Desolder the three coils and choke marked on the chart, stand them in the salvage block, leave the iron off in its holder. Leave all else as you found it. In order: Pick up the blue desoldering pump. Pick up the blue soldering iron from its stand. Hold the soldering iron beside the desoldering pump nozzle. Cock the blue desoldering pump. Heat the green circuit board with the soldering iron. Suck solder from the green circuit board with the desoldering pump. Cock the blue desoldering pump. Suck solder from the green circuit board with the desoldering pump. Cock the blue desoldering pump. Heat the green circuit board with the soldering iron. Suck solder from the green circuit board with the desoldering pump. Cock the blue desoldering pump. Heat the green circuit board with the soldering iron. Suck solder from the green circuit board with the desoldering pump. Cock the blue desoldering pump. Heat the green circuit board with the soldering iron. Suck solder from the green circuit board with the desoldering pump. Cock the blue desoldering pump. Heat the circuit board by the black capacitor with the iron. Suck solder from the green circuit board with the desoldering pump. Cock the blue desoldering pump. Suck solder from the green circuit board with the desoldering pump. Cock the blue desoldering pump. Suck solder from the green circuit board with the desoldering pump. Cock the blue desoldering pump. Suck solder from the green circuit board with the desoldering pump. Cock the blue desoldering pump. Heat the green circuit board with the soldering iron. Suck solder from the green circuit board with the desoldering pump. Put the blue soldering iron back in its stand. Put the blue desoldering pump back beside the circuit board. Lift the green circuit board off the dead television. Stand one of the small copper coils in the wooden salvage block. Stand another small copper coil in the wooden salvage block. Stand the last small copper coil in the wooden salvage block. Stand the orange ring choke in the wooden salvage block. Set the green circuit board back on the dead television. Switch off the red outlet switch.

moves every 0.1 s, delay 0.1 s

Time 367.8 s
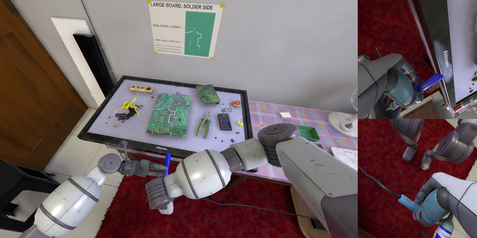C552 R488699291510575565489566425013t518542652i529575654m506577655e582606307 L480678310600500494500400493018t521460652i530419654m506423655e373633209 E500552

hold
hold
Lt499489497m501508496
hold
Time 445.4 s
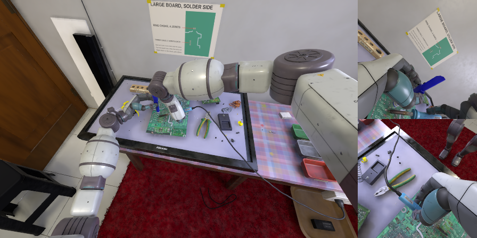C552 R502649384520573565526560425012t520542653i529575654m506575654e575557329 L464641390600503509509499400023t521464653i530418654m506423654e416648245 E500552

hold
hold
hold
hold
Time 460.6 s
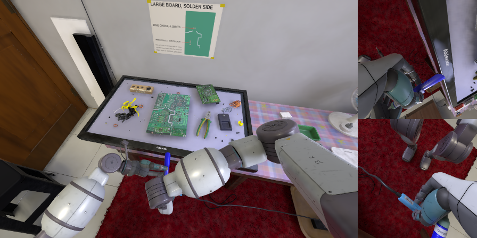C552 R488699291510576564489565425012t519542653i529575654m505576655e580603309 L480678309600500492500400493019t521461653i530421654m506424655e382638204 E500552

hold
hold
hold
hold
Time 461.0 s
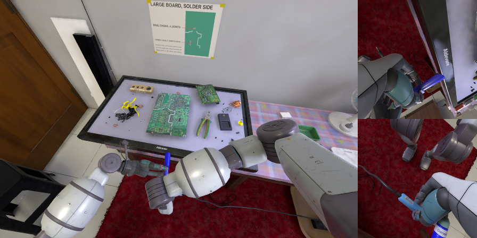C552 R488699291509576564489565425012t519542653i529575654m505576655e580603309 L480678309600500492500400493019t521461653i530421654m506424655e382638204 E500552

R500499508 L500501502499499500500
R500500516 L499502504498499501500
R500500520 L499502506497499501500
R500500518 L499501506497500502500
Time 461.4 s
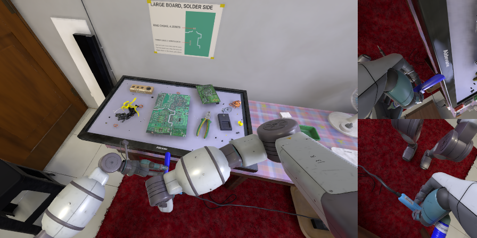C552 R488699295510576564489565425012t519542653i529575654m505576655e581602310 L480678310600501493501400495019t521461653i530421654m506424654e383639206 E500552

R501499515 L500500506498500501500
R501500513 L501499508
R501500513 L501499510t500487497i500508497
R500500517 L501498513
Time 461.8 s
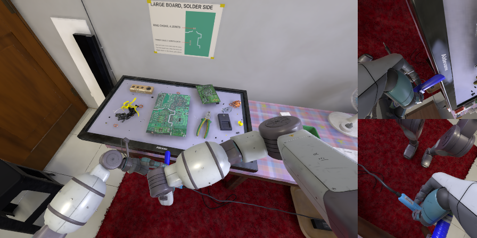C552 R488699300509576565489566425012t519542653i529575654m505576655e581600311 L480678313600502493502400497019t521461652i530421654m506423655e383639209 E500552

R501501520 L501498515
R501501521 L501498516
R501501521499501500500 L501498516
R501501521e500491505 L501498515
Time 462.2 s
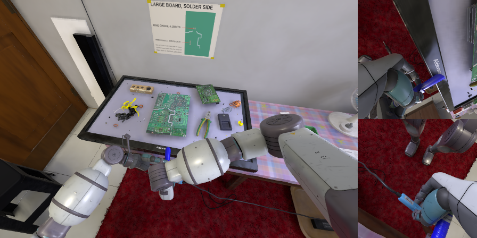C552 R488699306509575566489566426012t519542653i529575654m505576655e582598312 L480678319600502493502400497019t521460653i530420654m506422655e385640215 E500552

R501501520 L501499512
R501501518 L500499510
R501501514i500481493m501489496 Lt501490497i499510497m500509496
R501501511
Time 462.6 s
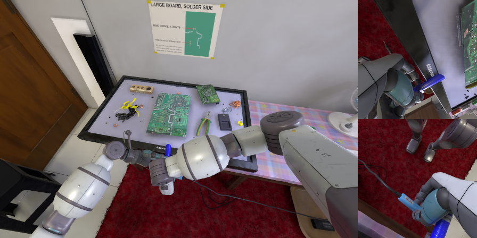C552 R488699311509573567489568427012t519542653i529575654m505576655e581597313 L480678323600502493502400497019t521460653i530420654m506422655e386641218 E500552

R501501510 L500499501
R502502509
R502502509
hold
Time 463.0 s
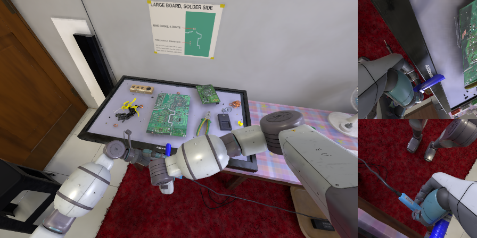C552 R488698312509573568490569428012t520542653i529575654m505575655e581597313 L480678323600502493502400497019t521460653i529420654m506422654e386641218 E500552

hold
L500500500499499499500t500495499i500505499m500505499
L500501500498497499500t500501500i500501500m500501500
L500502500498497499500i500499500m500499500
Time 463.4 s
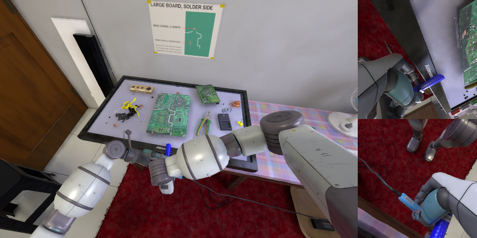C552 R488698312509573568490569428012t520542653i529575654m505575655e581597313 L480678323600502493501400497019t521460653i529419654m506422655e386641218 E500552

L501502500498497499500
L501502500t501500500i500500499m500499500
Lt500501500m500499500
Lt500501500i500499500m500498500
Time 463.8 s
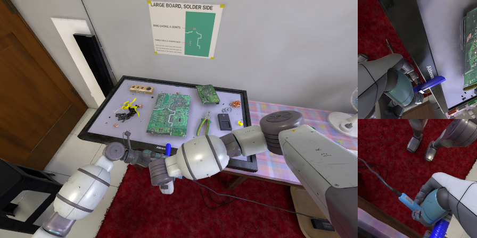C552 R488699312509573568490569428012t520542653i529575654m505575655e581597313 L480678323600500497500400499024t521463653i529416654m506420655e386641216 E500552

Lt500501500
hold
Li500501500
hold
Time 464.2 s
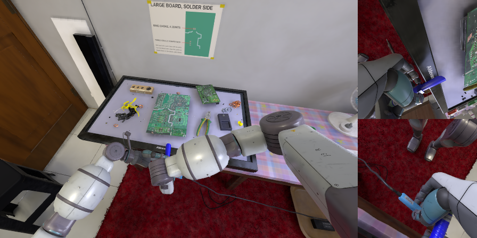C552 R488699312509572568490569428012t520542653i529575654m505575655e581597313 L480679323600500497500400499026t521464653i529416654m506419655e386641216 E500552

L500502501i500502500
hold
hold
hold
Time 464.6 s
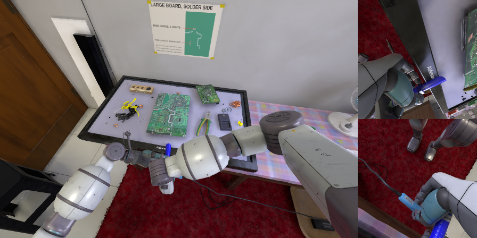C552 R488699312509572568490569428012t520542653i529575654m505575655e581597313 L480679323600500497500400499026t521465653i529417654m506418655e386641216 E500552

Lt501501500i501502500m500504500
L499501502i501504500m500506500
Li500499500
Li500499500m500506500
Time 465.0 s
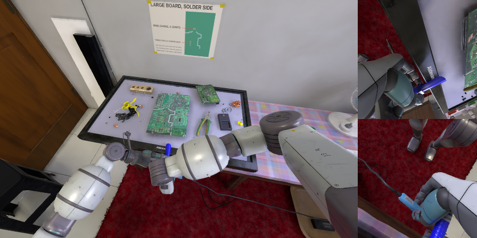C552 R488699312509572568490569428012t520542653i529575654m505575655e581597313 L480679323600500497500400499025t521466653i530419655m506423655e386641216 E500552

Lt500498500i500502500m500501499
Lt500496499i500504499m500501498
hold
Lm500503499
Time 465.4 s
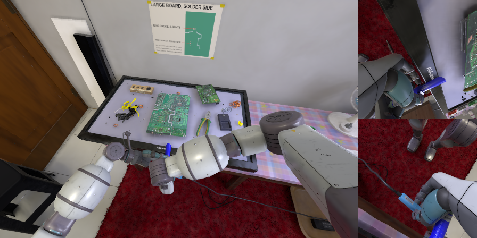C552 R488699312509573568490569428012t520542653i529575654m505575655e581597313 L480679323600500497500400499023t521465653i530419654m505423654e386641216 E500552

R502501507 Li500503500
R501501499 L500500500
R501501489 L500500499
R501501480 L500500499t501496500m501502500
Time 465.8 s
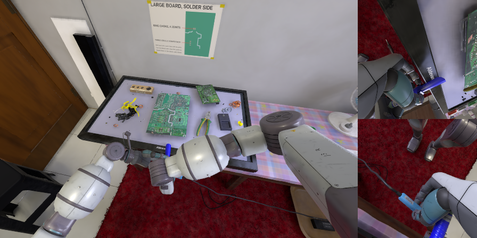C552 R488699310509573568489569428012t520542653i529575654m505575655e581598313 L480679323600500497500400499023t521465653i530420655m505424654e386641216 E500552

R500501471 L500500499
R499499463 L500498499
R500497460 L500495499
R506489461 L497483500
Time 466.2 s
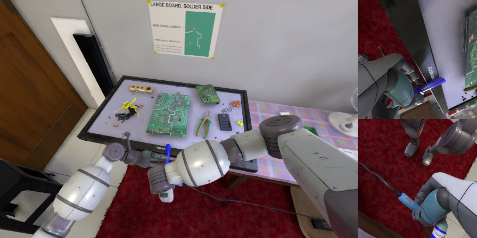C552 R488699298510575565489566425012t520542653i529575654m505575655e581602310 L480679322600500497500400499022t521465653i530420655m506424655e386641215 E500552

R514479469e510497499 L495472501e494497500
R522467484500499498500 L493465504502500500500e492495501
R526459499500497496500 L492467506505500500500
R528455510499497495500 L490469511511500500500
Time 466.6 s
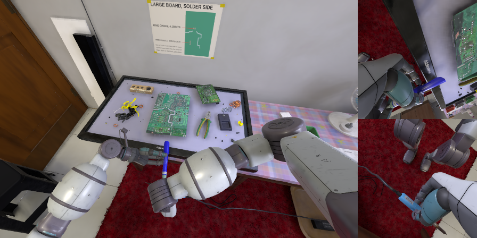C552 R494689288510575565490566425012t520542653i529575654m505575655e587597311 L478668323600501497501400498022t521465653i530420655m506424655e383639216 E500552

R528455513499497495500 L490472515516499500500
R528454514500497494500 L489473518519499500500
R529454513500497494500 L489474519520499500500
R528454513500497494500 L488474519521498500500
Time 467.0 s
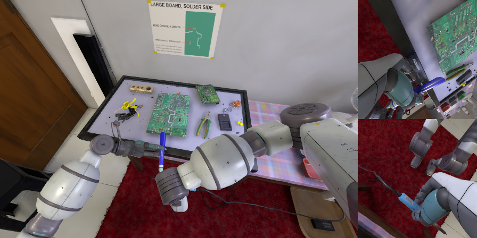C552 R505671292512575565498565424012t520542653i529575654m505575655e597583314 L473656330600502498502403476022t521465653i530420655m506424655e380638215 E500552

R527455515500497494500 L489475519521498500500
R523459521500498494500e518461507 L489475519520498500500t502496499
R519466527500498495500 L489477521520498500500
R512475538500498495500 L490479523520498500500
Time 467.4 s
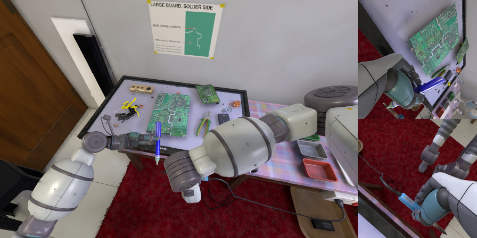C552 R516654299514575565506565424012t520542653i529575654m505575655e605568316 L469646338600503501503414449022t522464653i530420655m506424655e381638214 E500552

R506481545500498496500 L492482526520498500500
R501487552500498496500 L494486530520498500500
R499490554500498496500 L496490533520498500500
R497492555500498496500e493482508 L497491536521498500500
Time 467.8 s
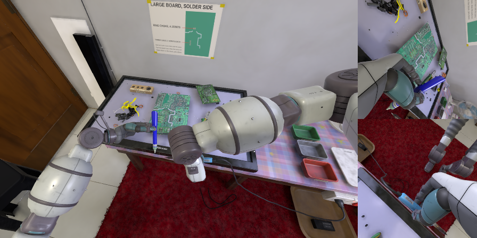C552 R518647317516575565512564424012t520542653i529575654m505575655e606559318 L466640349600503503505432427022t522464653i530420655m506424655e385640218 E500552

R497491555500498497500e491481508 L497493538521498500500
R497491555500498497500e490483508 L497494539520498500500
R498491555500497497500e488486508 L498495538520498500500
R498491554500497496500e487489508 L499495538520498500500
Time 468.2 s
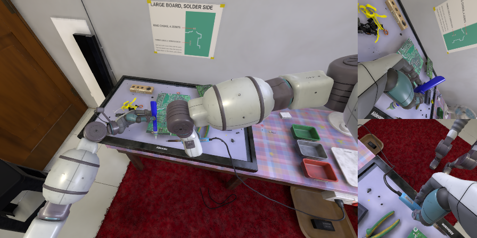C552 R517643339518575564516562423012t521542653i529575654m505575655e602553321 L465637364600503505506455411022t522464653i530420655m506424655e393644227 E500552

R498491555501498496500e486490508 L499496538520498500500
R497491555501498497500e484491508 L498495539520498500500
R497493553500497497500e481491509 L498496538520498500500
R494495549500497497500e479494509 L498498534519498500500
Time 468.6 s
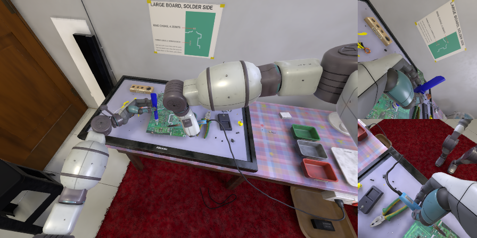C552 R516640361520574564522561424012t521542653i529575654m505574655e596549324 L464635380600501507507482402022t522465653i530420655m506424655e405647238 E500552

R490500543501498498500e476499509 L499503528515498500500
R484507532e473506509 L499512517509498500500
R480513522e473509508 L500517507
R477517516 L500514500
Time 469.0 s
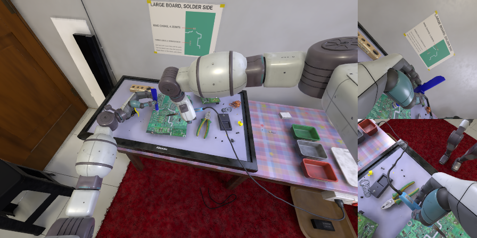C552 R512641377520574564525560424012t521542653i528576654m505574655e585550328 L464638389600500509509500400022t522465653i530420655m506424655e414648245 E500552

R478516514t502529488 L499504500
R485511509
R494505503 L500500500
hold
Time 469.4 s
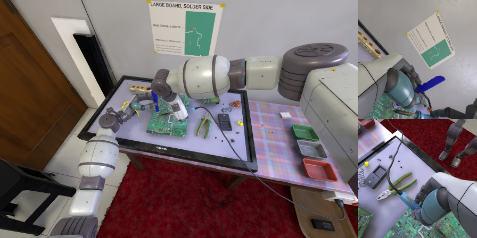C552 R505646382520573565525560424012t521542653i528576654m505574655e578554329 L464640389600500509509500400022t522465653i530420655m506424655e415648245 E500552

hold
Lt499496499m500501499
hold
L500499500
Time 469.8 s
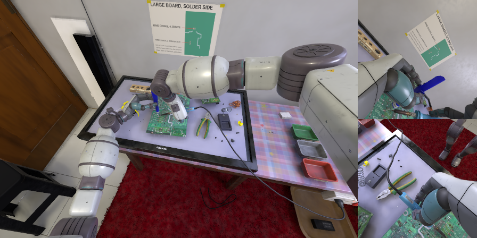C552 R505646382520573565525561424012t521542653i528576654m505574655e578554329 L464640389600500509509500400022t522465653i530420655m506424655e415648245 E500552

hold
hold
hold
R496502504499497499500
